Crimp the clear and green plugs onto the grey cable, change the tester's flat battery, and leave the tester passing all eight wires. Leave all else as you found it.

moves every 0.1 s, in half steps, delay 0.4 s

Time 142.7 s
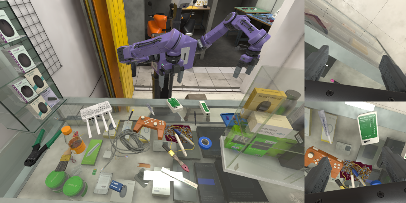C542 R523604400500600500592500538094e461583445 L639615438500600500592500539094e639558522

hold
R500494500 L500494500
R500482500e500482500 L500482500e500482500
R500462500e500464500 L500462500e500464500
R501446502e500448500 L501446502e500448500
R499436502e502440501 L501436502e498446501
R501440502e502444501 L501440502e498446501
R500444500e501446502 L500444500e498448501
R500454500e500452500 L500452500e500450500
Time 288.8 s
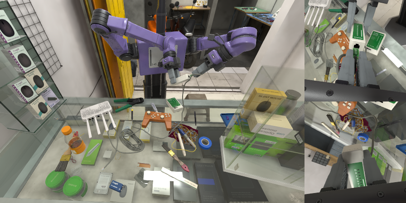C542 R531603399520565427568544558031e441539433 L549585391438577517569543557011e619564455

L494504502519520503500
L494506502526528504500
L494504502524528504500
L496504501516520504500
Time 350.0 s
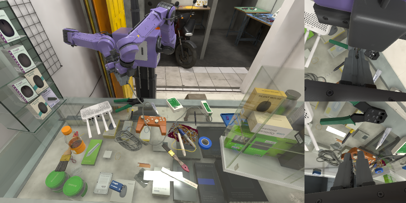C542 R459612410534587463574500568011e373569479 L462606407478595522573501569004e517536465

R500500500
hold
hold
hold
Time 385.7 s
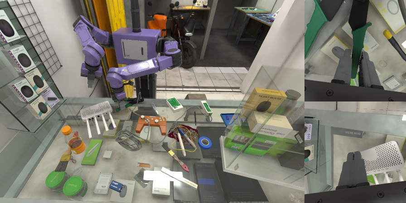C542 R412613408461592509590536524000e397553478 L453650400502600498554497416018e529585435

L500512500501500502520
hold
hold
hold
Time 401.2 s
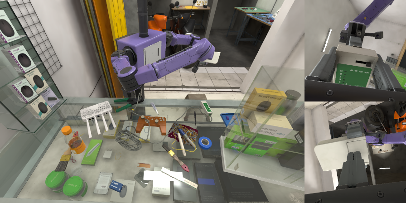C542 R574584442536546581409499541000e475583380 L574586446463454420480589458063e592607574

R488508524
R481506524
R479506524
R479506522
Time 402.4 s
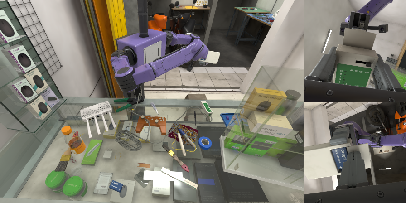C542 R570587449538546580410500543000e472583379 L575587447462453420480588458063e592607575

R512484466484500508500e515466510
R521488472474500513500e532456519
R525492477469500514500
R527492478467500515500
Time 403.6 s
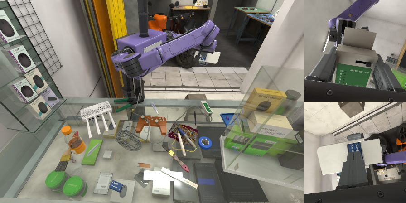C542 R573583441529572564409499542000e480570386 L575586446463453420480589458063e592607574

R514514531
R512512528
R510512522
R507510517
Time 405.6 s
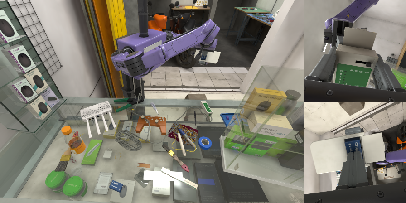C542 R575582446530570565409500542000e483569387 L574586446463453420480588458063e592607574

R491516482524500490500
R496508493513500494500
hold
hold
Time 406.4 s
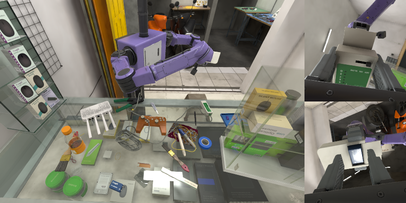C542 R572585439537545581409500542045e473584379 L574586446463453420480589458063e592607574

R508512521499498502500
R512518530499496502500
R514518529
R509512520
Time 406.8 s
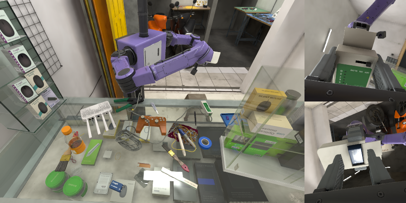C542 R572585439537545581409500542045e473584379 L574586446463454420480589458063e592607574

hold
hold
hold
hold
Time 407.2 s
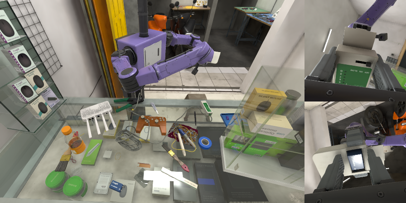C542 R575588444535546581408499540045e476585380 L575586446463453420480589458063e592607574

R500500500500500500460
R500500500500500500460
R500500500500500500464
hold
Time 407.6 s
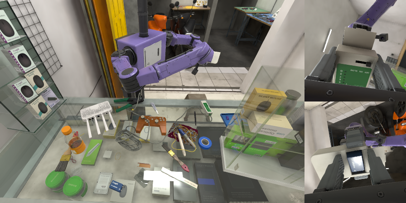C542 R575588444535546581409499540045e476585381 L574586446463454420480589458063e592607574

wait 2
R497498495
R494496487
R491492480
R489490474
R485488467
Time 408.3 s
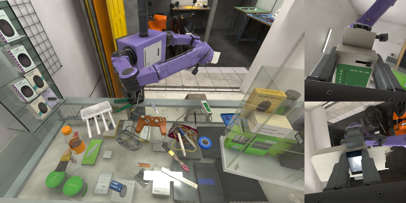C542 R575588444535546581408499540025e476585381 L574586446463454420480589458063e592607574

R482484463
R486488471
hold
hold
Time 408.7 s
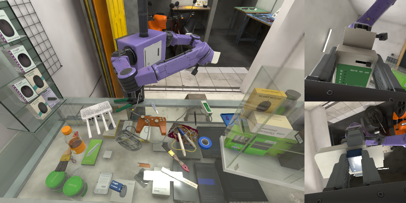C542 R573587441535546581409499540025e475584380 L574586446463453420480589458063e592607574

hold
hold
hold
R476500465495512503500e466504490
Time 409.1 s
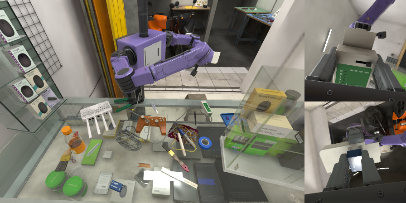C542 R571585436535546581409499540025e472584379 L574586446463454420480589458063e592607574

R453502430489524505500e425498483
R428506401486536508500
R419514395484540510500
R417520396483542513500
R417524398483540515500
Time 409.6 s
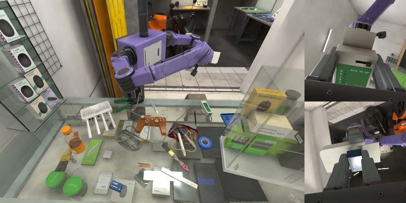C542 R571585435536547580409499542025e471584379 L575586446463453420480588458063e592607574

R418526400485536514500
R418528400487534514500
R416530400489532513500
R413530399491532513500
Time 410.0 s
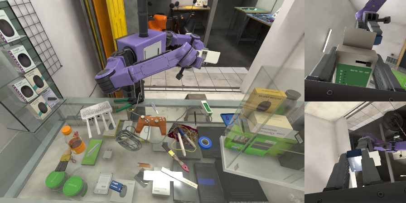C542 R557587417551556565422499562025e450583376 L574586446463454420480589458063e592607574

R411530399491530515500
R412532401491530515500
R414532401491530515500
R414534401493530514500
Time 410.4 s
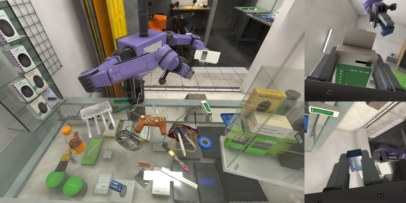C542 R543592399559565547438500578025e431584379 L575586446463453420480589458063e592607574

R412534401493530514500
R410536402494528516500
R410538404494528516500
R412538403496530516500
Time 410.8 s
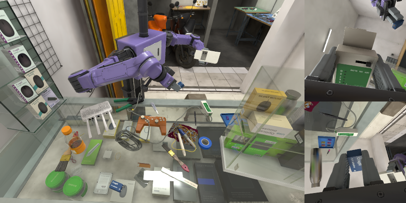C542 R527598381561572532454499589025e417588384 L574586446463454420480589458063e592607574

R412540403496530516500
R410542404498532515500e474506519
R410544404498532517500e478502518 Le502496499
R411546406498532517500
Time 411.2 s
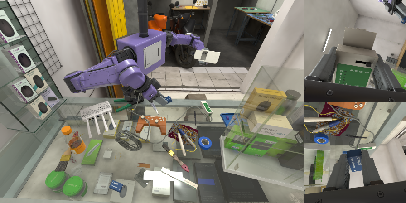C542 R509605361559579517473499596025e408593390 L574586446463454420480589458063e592607574

R412548407498534517500
R413548407499536519500
R412554409501538520500
R413560411501540520500
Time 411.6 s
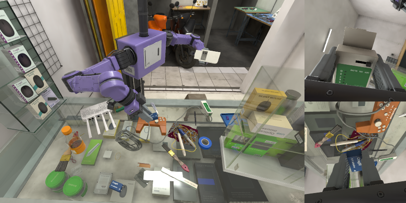C542 R495611346554584506490499599025e404594393 L574586446463453420480589458063e592606574

R418566416503542520500
R424572423503540520500
R443574443502528516500
R463568462
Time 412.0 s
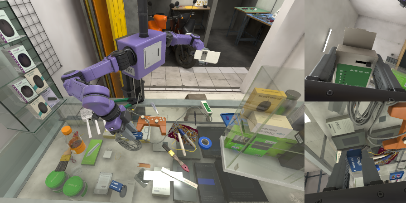C542 R479620329545589496512499599025e403594394 L574586446463454420480589458063e592606574

R483544482
R494520493
hold
hold
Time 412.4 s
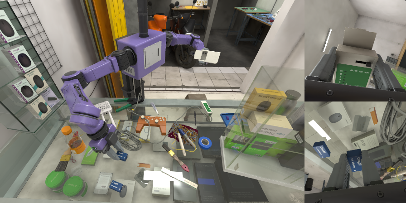C542 R465633315532594489535499594025e404594392 L574586446463454420480589458063e592606574

hold
hold
hold
R507522496
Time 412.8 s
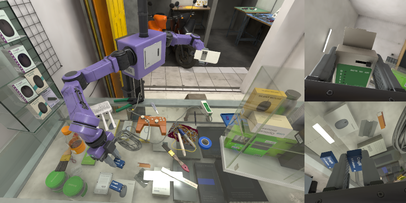C542 R463639313531594488536500593025e404595392 L574586446463454420480589458063e592606574

R515542494
R515552494
R511542495
R506524498
R502510501
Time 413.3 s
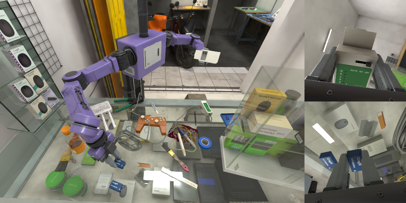C542 R464641313531594488536500593025e405595392 L574586446463453420480589458063e592606574

hold
hold
hold
R500500500500500500519
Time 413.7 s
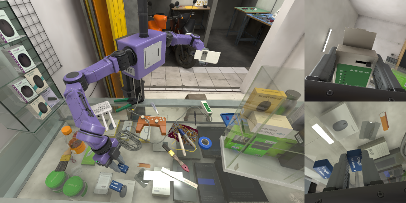C542 R466648312531594488536500593025e406595391 L574586446463454420480589458063e592606574

hold
hold
hold
hold
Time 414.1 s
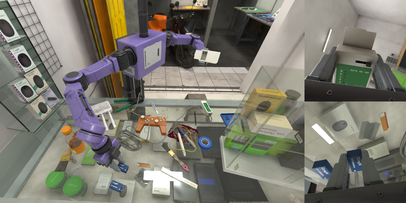C542 R466648312531594488536500593027e406595391 L574586446463453420480589458063e592606574

hold
R499474498
R499450496500500500506
R496440486
R489452474502500501500
R484470455503498503500
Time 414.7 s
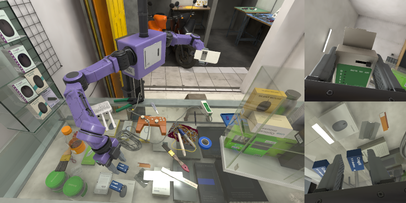C542 R466648312531594488536500593044e406595391 L574586446463453420480589458063e592606574

R478486440
R476496432501496504500
R474500432499498504500
R482500455499498504500
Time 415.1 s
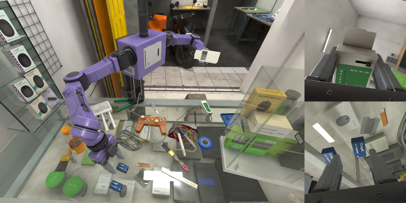C542 R464638309531595489536499593050e408594390 L574586446463453420480588458063e592606574

R490500478
hold
hold
hold
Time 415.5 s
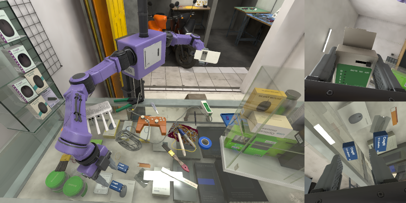C542 R460637296529595491534499594050e421592382 L574586446463454420480589458063e592606574

R507512496500500500494
R515526494500498500500 L500500500
R517536493
R513540494
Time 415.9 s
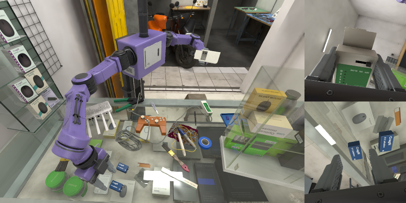C542 R460637296528596490534500594050e422592382 L574586446463453420480589458063e592606574

R507538496
R502536499
R500524500
hold
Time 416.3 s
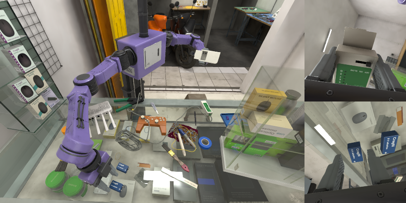C542 R462643295528596491533499594044e424592381 L574586446463454420480589458063e592606574

hold
hold
hold
hold
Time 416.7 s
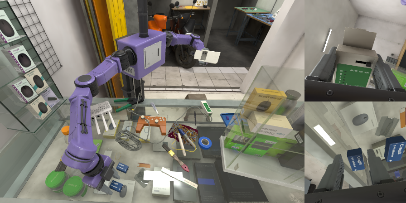C542 R462648294528596491533500594044e424593381 L574586446463454420480589458063e592606574

R500500500500500500460
R500500500500500500460
R500500500500500500460
R500500500500500500490
R500500500500500500490
R500500500500500500490
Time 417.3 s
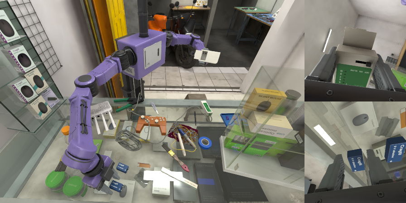C542 R462648294528595491533500594028e424593381 L574586446463454420480589458063e592606574

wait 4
R516464521502492499500
R532430541504484499500
R550410565508470498500
R560416579512462499500
R571426589514458496500
R573434590512460497500
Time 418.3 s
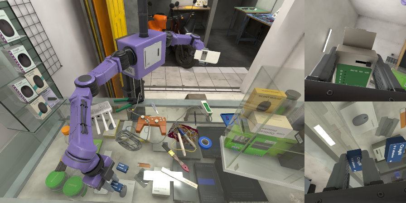C542 R464645296528596492531499595025e423592381 L574586446463454420480589458063e592606574

R574440592511462495500
R574442594511466495500 L500500500
R577446597511468493500 L506500498
R577448597511470493500 L512500497
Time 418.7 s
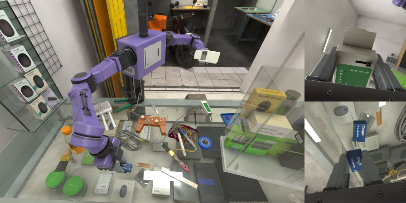C542 R473632308530595502513494599025e421590382 L574586446463453420480588458063e592606574

R577450597510470491500 L512500497
R577452597508470492500e514496492
R578454599508472492500
R578456599508472492500
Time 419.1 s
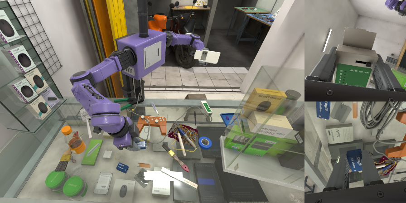C542 R488620326531594515489488599025e421588382 L575586446463453420480589458063e593606574

R580456599508474492500
R580456599508474490500
R580458599508474490500
R578458599510474489500
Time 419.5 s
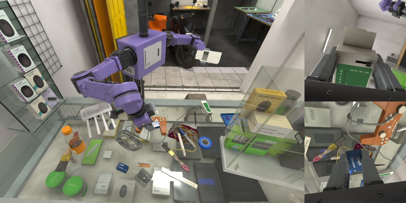C542 R500613341532592524473485595025e423588381 L576586445463453420480589458063e593606573

R578460599510474489500e548490487
R578462599509476487500
R578464599507476488500
R578462599507476488500
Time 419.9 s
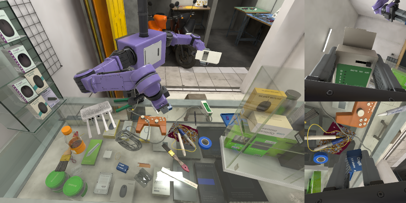C542 R516604361532588534455482588025e430584379 L576586445463453420480589458063e593606573

R578464599507476486500
R578466599509476485500
R578468599508476483500e565490497
R576468600508474483500e572494500
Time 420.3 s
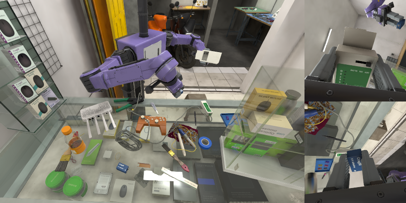C542 R528598377532585542443482580025e437583378 L576586445463453420480589458063e593606573

R576470600509474481500
R576470602509474481500
R578472601511472479500
R577474604510472477500e582504514
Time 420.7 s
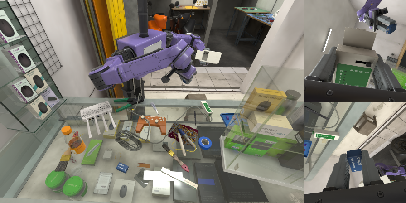C542 R543592395531580551430484569025e448579377 L576586445463453420480589458063e593606573

R575478604510470475500e585512517
R572484601510474475500
R560494588508482481500
R546502571
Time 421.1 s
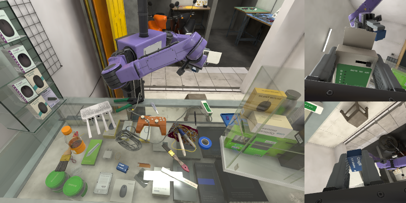C542 R556587413530574560418489556025e462578378 L576586445463453420480589458063e593606573

R525504541
R511502518
hold
hold
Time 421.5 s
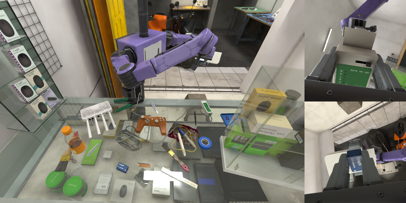C542 R569584431529566569409498540025e476580381 L576586445463453420480588458063e593606573

hold
R503504505
R505506511502500499500
R506508515
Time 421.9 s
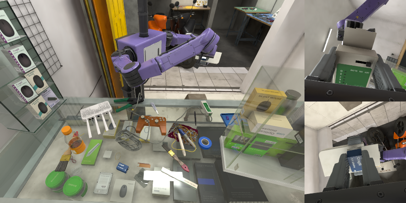C542 R573584437530565570408499540025e480579383 L576586445463453420480589458063e593606573

R508508514
R509506510502500499500
R510504506
R509506510
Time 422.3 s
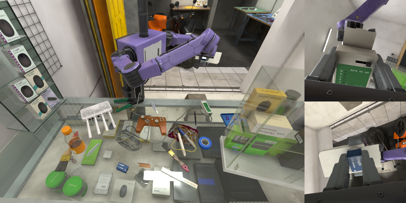C542 R573585438530565570408499540025e480580383 L576586445463453420480589458063e593606573

R507508513
R506508515499502498500
R506506513 L498498501498500501500
R503500512
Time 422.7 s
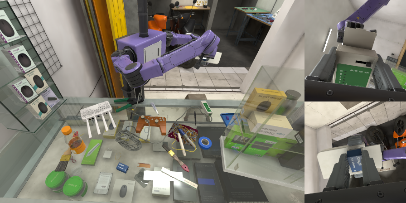C542 R575586439530564571408499540025e481580383 L576586446463453420480588458063e593606574

R502494508
R502490506
R501490504e507502502
R501492504
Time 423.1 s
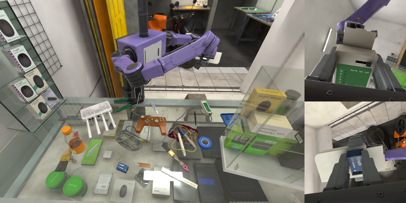C542 R576588442531564571408499540025e482580384 L576586445463453420480588458063e593606573

hold
hold
R501496504508500498500
R503496503513500494500
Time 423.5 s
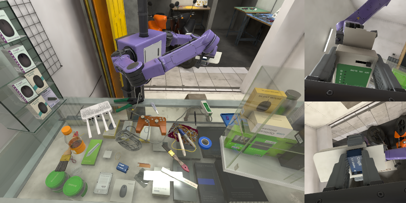C542 R576587443530564570408499540025e483580384 L576586446463452420480588457063e593606573

R503496505518500491500
R502498506522500490500
R502498506524500490500
R502500506526500489500
